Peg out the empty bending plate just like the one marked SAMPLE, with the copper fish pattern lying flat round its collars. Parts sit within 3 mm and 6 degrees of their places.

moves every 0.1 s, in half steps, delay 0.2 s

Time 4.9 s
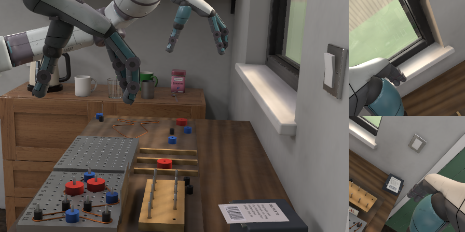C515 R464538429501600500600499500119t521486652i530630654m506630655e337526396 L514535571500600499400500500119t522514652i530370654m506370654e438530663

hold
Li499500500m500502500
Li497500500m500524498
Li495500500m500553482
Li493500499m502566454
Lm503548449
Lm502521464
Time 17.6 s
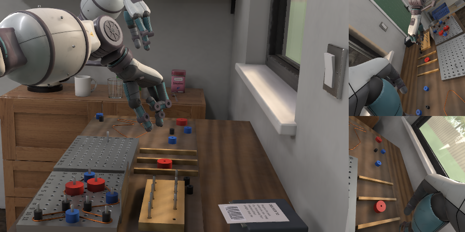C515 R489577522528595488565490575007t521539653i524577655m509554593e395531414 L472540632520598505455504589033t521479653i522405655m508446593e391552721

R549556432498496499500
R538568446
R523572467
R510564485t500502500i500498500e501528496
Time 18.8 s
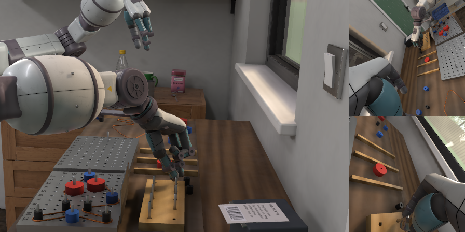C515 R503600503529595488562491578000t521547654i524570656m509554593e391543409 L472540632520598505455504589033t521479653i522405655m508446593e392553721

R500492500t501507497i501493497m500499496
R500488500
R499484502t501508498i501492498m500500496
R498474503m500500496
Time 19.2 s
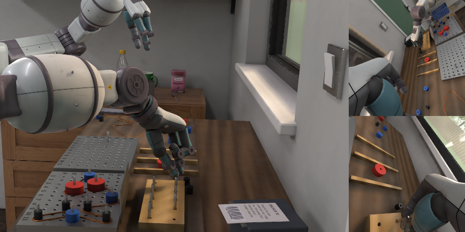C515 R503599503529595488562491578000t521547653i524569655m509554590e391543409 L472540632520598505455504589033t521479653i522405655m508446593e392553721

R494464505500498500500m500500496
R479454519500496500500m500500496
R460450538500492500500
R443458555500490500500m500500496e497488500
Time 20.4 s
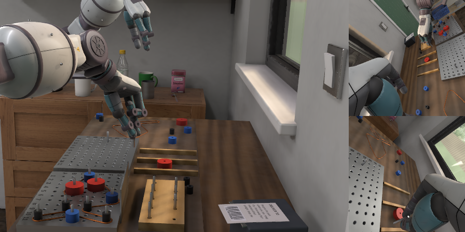C515 R473584532531595493547491588000t521547653i524568656m509555579e392535411 L472540632520598505455504589033t521479653i522405655m508446593e392553721

R426516573502486501500e531494522
R430520570502488501500e536496526
R434524566499488502500e540492531
R443528555499490502500e537500527
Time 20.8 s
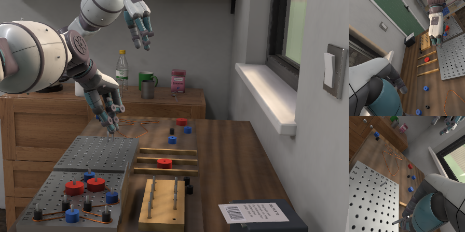C515 R457587548532595497538490592000t521547653i524568656m509556579e397532415 L472540632520598505455504589033t521479653i522405655m508446593e392552721

R457528543502492501500e530504524
R474526526
R486524512
R494514505500498500500
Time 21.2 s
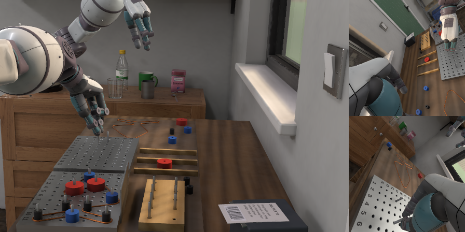C515 R446592558531595499532491594000t521547653i524568656m509556579e405532421 L472540632520598505455504589033t521479653i522405655m508446593e392553721

R499506502
hold
hold
R502502501
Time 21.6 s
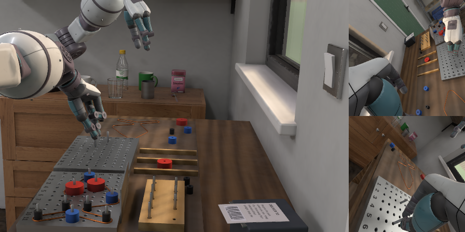C515 R445595559531595499531491594000t521547653i524568656m509556579e407533422 L472540632520598505455504589033t521479653i522405655m508446593e392553721

R502506501
R502510501
R500512500
R500516497
R499520494t502506498i501494498
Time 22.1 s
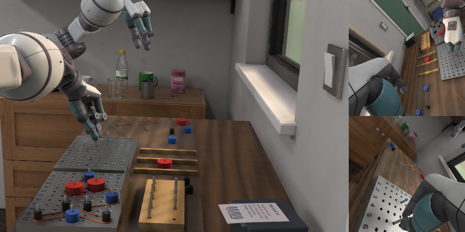C515 R446596560531595499531491594000t521547653i524568656m509556579e407533422 L472540632520598505455504589033t521479653i522405655m508446593e392553721

R500516497t500502499i500498499
R498510499t500499500i500501500
hold
Rt500499500i500501500
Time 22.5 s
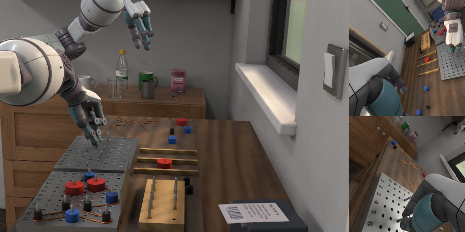C515 R445600559531595499531491594000t521547653i524569656m509556579e407535422 L472540632520598505455504589033t521479653i522405655m508446593e392553721

Rt500499500i500501500
Rt500497500i499503500
Rt500494500i499507500m500499503
Rt500493500i499507500m500500505
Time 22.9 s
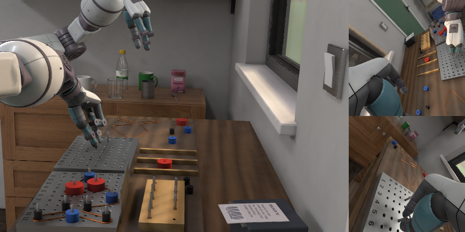C515 R445600559531595499531491594000t521545654i524570656m509556579e407535422 L472540632520598505455504589033t521479653i522405655m508446593e392553721

Rt501496500m500497507
Rm500499508
Rm500501505
Ri500500499m500501505
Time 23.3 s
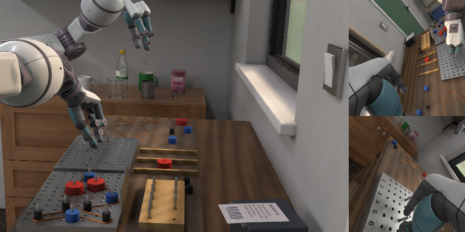C515 R445600559531595499531491594007t521539654i523577656m509554583e407535422 L472540632520598505455504589033t521479653i522405655m508446593e392553721

R500492500
R500478500m500500503e497496498
R503458495m500500502
R508440486
